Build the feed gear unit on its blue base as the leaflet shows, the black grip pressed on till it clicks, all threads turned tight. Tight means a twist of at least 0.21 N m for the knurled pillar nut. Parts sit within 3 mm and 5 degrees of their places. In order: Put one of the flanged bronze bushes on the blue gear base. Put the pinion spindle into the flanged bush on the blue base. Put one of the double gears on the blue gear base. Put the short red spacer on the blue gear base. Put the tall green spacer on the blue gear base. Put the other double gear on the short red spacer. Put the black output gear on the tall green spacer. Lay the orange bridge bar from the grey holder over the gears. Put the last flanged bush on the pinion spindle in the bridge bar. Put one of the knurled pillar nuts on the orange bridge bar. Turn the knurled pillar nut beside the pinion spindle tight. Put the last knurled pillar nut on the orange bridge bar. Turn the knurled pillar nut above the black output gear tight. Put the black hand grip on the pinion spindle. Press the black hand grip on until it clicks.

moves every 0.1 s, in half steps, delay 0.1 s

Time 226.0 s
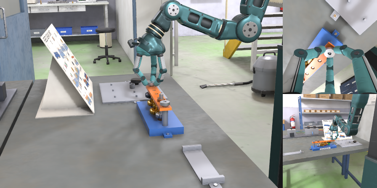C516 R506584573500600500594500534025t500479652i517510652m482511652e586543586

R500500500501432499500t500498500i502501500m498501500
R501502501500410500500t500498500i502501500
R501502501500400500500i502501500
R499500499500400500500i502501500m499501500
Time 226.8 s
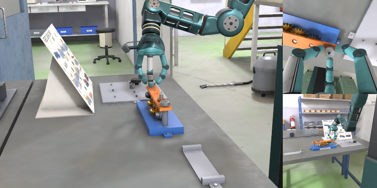C516 R506584573500600500492500600032t500476653i521512652m479512652e569536589

R500498497499460499500
hold
R500500500
hold
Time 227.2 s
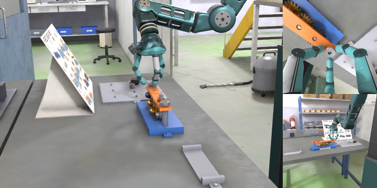C516 R506584572500600500467500594034t500475653i522512652m478513652e566534589

hold
hold
R500500500501502501500t500505500i496498500m504498500
R500500500501504501500
R500500500500504500500t500505500m504498500
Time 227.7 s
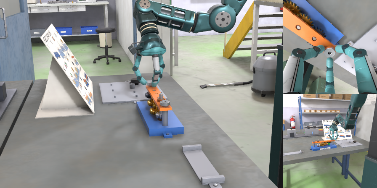C516 R506584573500600500469500595028t500478653i519511652m481511652e566534589

R500500500500510500500t500501499m501499499
R500500500500530500500t500506497i493496497m506496497
R500500500500550500500t500511495i487493493m512493494
R500500503500572500500t500513495i485492492m514492493
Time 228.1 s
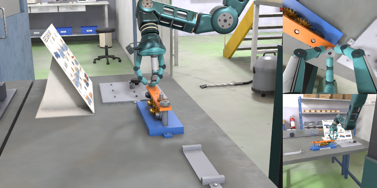C516 R506584572500600500490500600023t500480652i517510652m484509651e570536589

R500500503500588500500
R501498501501594501500t500512495m512493494
R499500501501596501500i487492493
R500500503499596501500t500512494
